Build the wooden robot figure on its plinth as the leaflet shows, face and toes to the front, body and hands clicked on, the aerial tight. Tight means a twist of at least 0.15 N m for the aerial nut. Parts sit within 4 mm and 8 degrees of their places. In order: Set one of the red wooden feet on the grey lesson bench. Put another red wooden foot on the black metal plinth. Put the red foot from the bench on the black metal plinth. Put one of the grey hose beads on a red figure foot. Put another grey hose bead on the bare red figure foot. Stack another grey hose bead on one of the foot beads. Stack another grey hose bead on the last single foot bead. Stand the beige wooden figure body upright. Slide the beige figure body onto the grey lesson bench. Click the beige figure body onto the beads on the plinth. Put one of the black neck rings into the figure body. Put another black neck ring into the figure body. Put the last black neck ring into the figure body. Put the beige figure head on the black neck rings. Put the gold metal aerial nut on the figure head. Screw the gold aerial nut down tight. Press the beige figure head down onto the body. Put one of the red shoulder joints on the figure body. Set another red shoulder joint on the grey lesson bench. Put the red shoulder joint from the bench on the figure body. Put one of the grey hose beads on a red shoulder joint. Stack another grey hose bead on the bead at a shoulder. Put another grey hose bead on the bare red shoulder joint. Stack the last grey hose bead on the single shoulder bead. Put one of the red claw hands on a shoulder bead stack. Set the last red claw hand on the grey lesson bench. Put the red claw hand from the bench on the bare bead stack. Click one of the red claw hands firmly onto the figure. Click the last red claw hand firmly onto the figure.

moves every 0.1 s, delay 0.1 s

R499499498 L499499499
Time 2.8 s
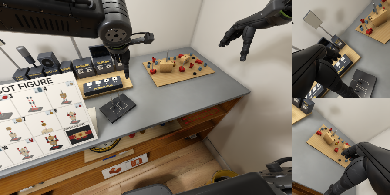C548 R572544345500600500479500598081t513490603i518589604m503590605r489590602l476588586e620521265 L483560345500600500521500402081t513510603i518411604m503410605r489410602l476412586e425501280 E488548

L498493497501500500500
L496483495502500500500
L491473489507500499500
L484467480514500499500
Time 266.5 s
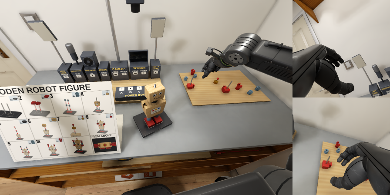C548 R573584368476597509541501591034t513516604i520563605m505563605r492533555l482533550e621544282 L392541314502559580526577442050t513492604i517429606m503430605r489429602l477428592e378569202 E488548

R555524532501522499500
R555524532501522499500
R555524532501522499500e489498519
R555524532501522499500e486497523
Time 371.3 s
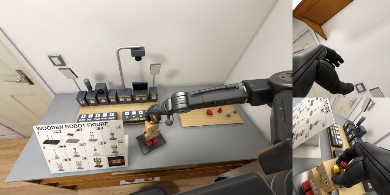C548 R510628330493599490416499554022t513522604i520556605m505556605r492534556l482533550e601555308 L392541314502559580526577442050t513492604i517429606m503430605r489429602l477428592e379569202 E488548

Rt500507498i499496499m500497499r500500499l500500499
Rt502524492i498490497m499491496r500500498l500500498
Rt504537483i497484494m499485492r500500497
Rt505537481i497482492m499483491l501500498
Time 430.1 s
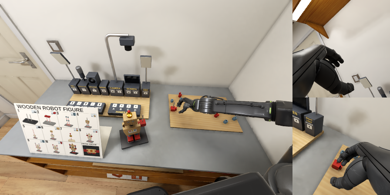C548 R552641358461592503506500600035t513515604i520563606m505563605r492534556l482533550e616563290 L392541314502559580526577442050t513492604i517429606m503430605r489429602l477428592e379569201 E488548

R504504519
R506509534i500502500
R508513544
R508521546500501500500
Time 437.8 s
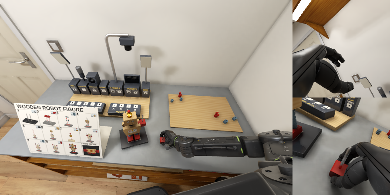C548 R526672323461592499496500600031t513517604i520560605m505560605r492534548l482534543e607592284 L392541314502559580526577442045t513490605i520431606m505433605r492466556l482467550e378569202 E488548

Rt500499500i500502500m500502500r500500503l500500502 Lt500495500i500502500m500502500
Rl500499503 Lt501482497i499509499m500509498r500500498l500500498
R500498499i500501500m500501500r500500506l500501504 L502500500t500495500i500503500m500502500r499500500l501500500
R500491499r500501504l501500504 L511503503499501499500t500505500i500499500m500498501l500500501
R502482500 L522508509497502499500i500497500r500500501l500500501
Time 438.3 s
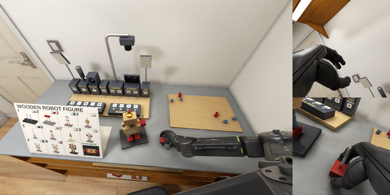C548 R526672323461592499496500600035t513515604i520563605m505563605r492534552l482533546e607592284 L392541315502559580526577442026t513477603i520438605m505439604r492466555l482467549e378569202 E488548

R509470502r500500502l500499502 L536514516495503497500
R519462505501501499500 L548520522493503497500t500502500
R531456508502502499500 L555523525491504496500
R541453510503503499500 L560524526491505496500
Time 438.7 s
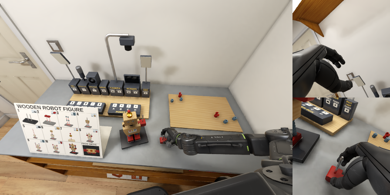C548 R529664324461592499496499600035t513515604i520563605m505563605r492534555l482533549e611587284 L401545319506563577526574438039t513486604i520435605m505435606r492466556l482467550e376563207 E488548

R547452512504503499500 L561525526491505496500
R549451513504503500500 L562525525491505496500
R550451513504504499500 L562526523491505496500e505449568
R550451513504504499500 L563526520490505496500
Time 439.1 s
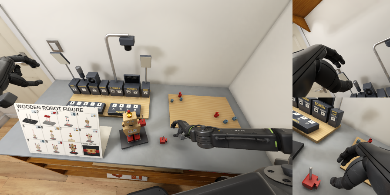C548 R542648328463593504499495600035t513515604i520563605m505563605r492534555l482533550e620572278 L421554328512570570526566429039t513486604i520435605m505435606r492466556l482467550e372544223 E488548

R549451513504504499500 L563526518490505496500
R549451513504503499500 L564526515490505496500
R549451513504503499500 L564526512491505496500e530475571
R549450512504503499500 L565526509491505497500e536479569
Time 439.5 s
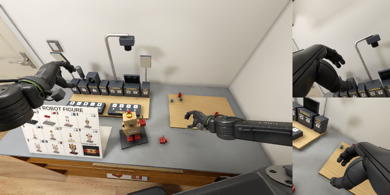C548 R559633332464593510504491600035t513515604i520563605m505563605r492534555l482533550e626554268 L442563334519577561524556421039t513486604i520435605m505435606r492466556l482467550e377531246 E488548

R549451512504504499500 L565526505491505497500e540484566
R548451512504504499500e499458469 L565527501491505497500e544486561
R547452513504504499500 L564527497490504497500e548490557
R545453512504504499500 L564527493490505497500e550495552
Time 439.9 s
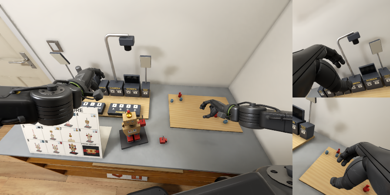C548 R575617337466593515507487599035t513515604i520563605m505563605r492534555l482533550e627538257 L463572337524582551522547414039t513486604i520435605m505435606r492466556l482467550e389525269 E488548

R538460510503503499500 L563526489490504497500e551501548
R529469507502502499500 L563526485491505497500e552503543
R516481504 L562525482491505497500e558497537
L561526481491505497500e559498532
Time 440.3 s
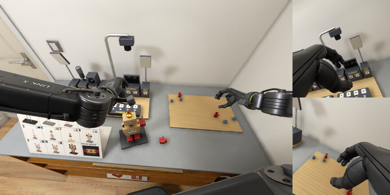C548 R588603341467593519511483598035t513515604i520563605m505563605r492534555l482533550e624525252 L485582334529587540519536409039t513486604i520435605m505435606r492466556l482467550e406524285 E488548

L559529480490505497500e557507529
L555535481490504497500e552520527
L546545484490504498500e544530524
L535555488490505498500e531545521
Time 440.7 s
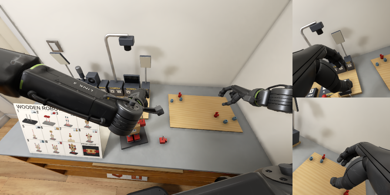C548 R590601341468593520511483598035t513515604i520563605m505563605r492534555l482533550e623523252 L505591327534590529515525404039t513486604i520435605m505435606r492466556l482467550e425526296 E488548

L525563492490505498500e520552517
L517566494491505498500e515555512
Re500502501 L512569495491504498500e508559507
L509569496491504498500e499569501
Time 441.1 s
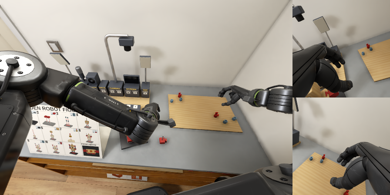C548 R590601341468593520511483598035t513515604i520563605m505563605r492534555l482533550e623523251 L516611324536592516510514401039t513486604i520435605m505435606r492466556l482467550e435541302 E488548

L506570497491504498500e490581493
L503571498491504498500e487585485
L500571499e492577481
L499568499e498569478
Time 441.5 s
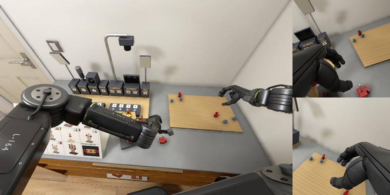C548 R590601341468593520511483598035t513515604i520563605m505563605r492534555l482533550e623523251 L519634323539592505506503400039t513486604i520435605m505435606r492466556l482467550e434565301 E488548

L498558498e500556478
L498545498e502541482
L497528498e501524488
Le500511494
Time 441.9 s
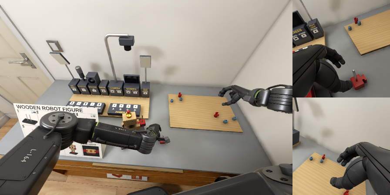C548 R590601341468593520511483598035t513515604i520563605m505563605r492534555l482533550e623523251 L520654322539592501505500400039t513486604i520435605m505435606r492466556l482467550e434585294 E488548

hold
hold
hold
hold
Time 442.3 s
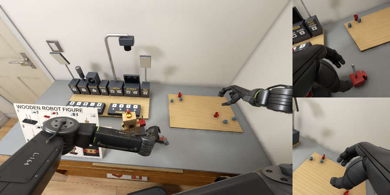C548 R590601341468593520511483598035t513515604i520563605m505563605r492534555l482533550e623523251 L519658322539592502505500400039t513486604i520435605m505435606r492466556l482467550e433588293 E488548

hold
hold
R499499498 L498499500
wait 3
L504507499
L508515498500501500500
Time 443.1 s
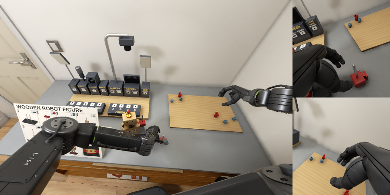C548 R590601341468593520511483598035t513515604i520563605m505563605r492534555l482533550e623523251 L519657323539592502505500400039t513486604i520435605m505435606r492466556l482467550e433587293 E488548

L513523498
L514526498
L512524499
L507521499
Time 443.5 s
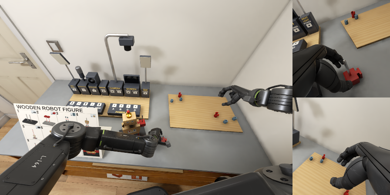C548 R590601341468593520511483598035t513515604i520563605m505563605r492534555l482533550e623523251 L523665323539592501504500400039t513486604i520435605m505435606r492466556l482467550e438592291 E488548

L503517498
L500515498
L499510498
L499506499
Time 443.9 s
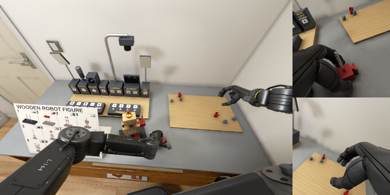C548 R590601341468593520511483598035t513515604i520563605m505563605r492534555l482533550e623523251 L524671323539592501504500400039t513486604i520435605m505435606r492466556l482467550e441596289 E488548

hold
hold
hold
Lt500497500i500502500m500503500
Lt500495500i500504500m500505500
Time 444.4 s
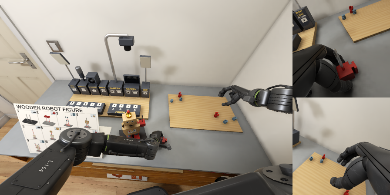C548 R590601341468593520511483598035t513515604i520563605m505563605r492534555l482533550e623523251 L524672322539592502504500400039t513486604i520435605m505435606r492466556l482467550e442597288 E488548

Lt500495500i500504500m500505500
Lt500496500i500504500m500505500
Lt500496500i500504500m500505500
Li500504500m500506499
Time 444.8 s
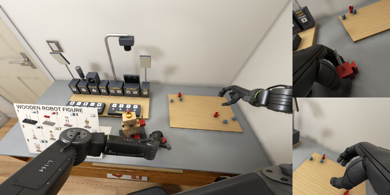C548 R590601341468593520511483598035t513515604i520563605m505563605r492534555l482533550e623523251 L524672323539592502504500400029t513482604i520440605m505441606r492466556l482467550e442597288 E488548

Lt500501500i500504500m500500499
Lt500492498i500503499m500504498r500500499
Lt501482495i499506498m500508497r500500498l500500498
Lt502474492i499509497m500512496r500500497l501500498
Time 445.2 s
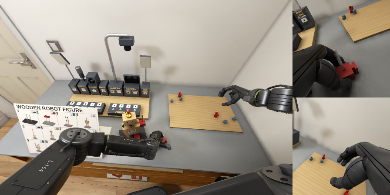C548 R590601341468593520511483598035t513515604i520563605m505563605r492534555l482533550e623523251 L524672323539592502504500400026t513481604i520442605m505442605r492466555l482467550e442597288 E488548

L499498499t502476492
L499491499t502477493i499510498r500500498l501499498
L497483497r500500498
L489475488500499500500i499511497r500500498l500500498
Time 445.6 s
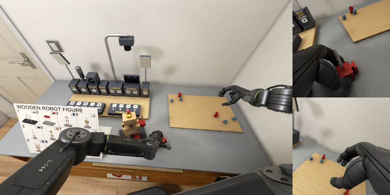C548 R590601341468593520511483598035t513515604i520563605m505563605r492534555l482533550e623523251 L524671323539592502504500400025t513479604i520442605m505442605r492466552l483467547e441597288 E488548

L478472478500498500500
L467471468500496500500r500500498l500500498e462490498
L460470462500496500500e457490495
L456469461500495500500e455488493
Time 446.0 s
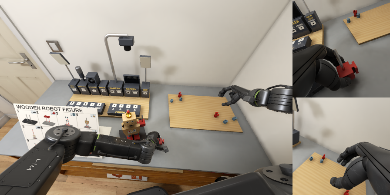C548 R590601341468593520511483598035t513515604i520563605m505563605r492534555l482533550e623523251 L517662316539592503507500400025t513479604i520442605m505442605r492467550l482466545e433594288 E488548

L453468463499495500500r500499498l500499498e454487490
L451467470499495500500e452483488
L448466478499495500500e450478486
L445466490500495500500e449471484
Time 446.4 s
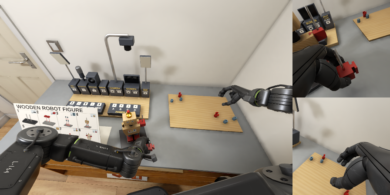C548 R590601341468593520511483598035t513515604i520563605m505563605r492534555l482533550e623523251 L502651305539592505512500401025t513479604i520442605m505442605r492466548l482465543e418590286 E488548

L444466500500495500500r499499499e449465482
L445467511500495500500
L446468519499494500500
L448469525500494500500
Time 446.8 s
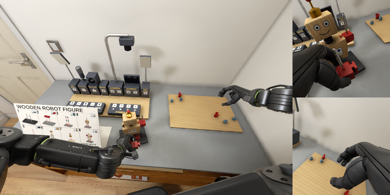C548 R590601341468593520511483598035t513515604i520563605m505563605r492534555l482533550e623523251 L484640306539592507518500402025t513479604i520442605m505442605r491465547l482465543e401580280 E488548

L452471526500495500500e467463477
L460476522500496500500e475468481
L470482516500497500500
L481489509
